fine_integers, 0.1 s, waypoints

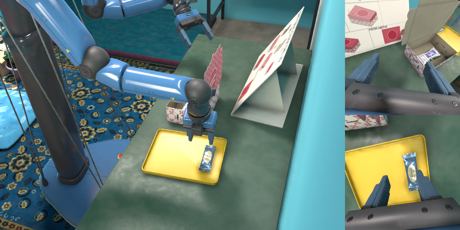R 583 -218 94, 0 21 -98, 100 -2 -1, 56. L 482 232 175, 62 -59 -53, -69 -73 0, 94. Base. Camera 764 -1058 956, -23 71 -66, 96 26 -5
58326,-21832,9383,-21282,-20905,-2123,5555,48222,23155,17518,22923,-9149,12763,9400,0,0,0

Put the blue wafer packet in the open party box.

60739,-22158,9080,-21338,-20954,-2142,5555,48162,23206,17496,22954,-9189,12781,9400,-24,-63,-3
